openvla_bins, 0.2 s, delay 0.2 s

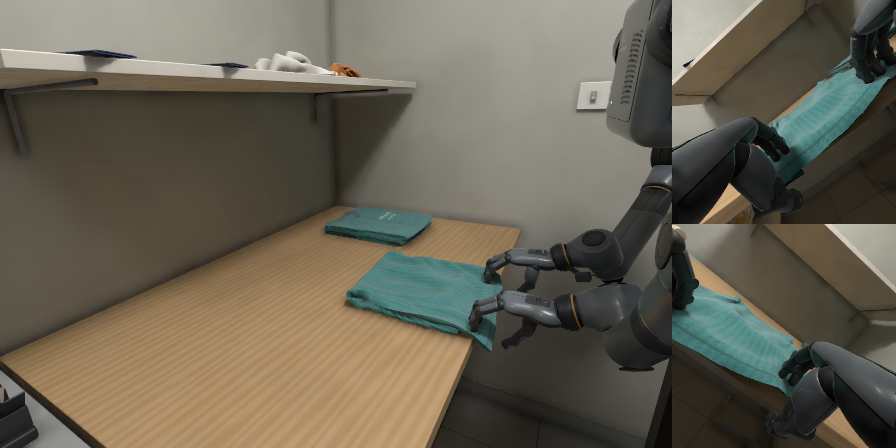R 413 155 925, -35 79 50, -77 -55 33, 50, tips 17 13 123, 27 80 125, 6 80 124, -16 80 121. L 320 217 758, -39 76 52, 75 59 -29, 51, tips 17 -13 124, 27 -80 125, 6 -81 125, -16 -80 121. Base. Camera 1251, -3 -95 -31

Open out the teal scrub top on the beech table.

132 128 126 128 128 128 133 128 128 128 128 128 128 128 128 128 128 128 128 128 128 128 128 128 128 132 128 128 128 128 128 128 128 128 128 128 128 128 128 128 128
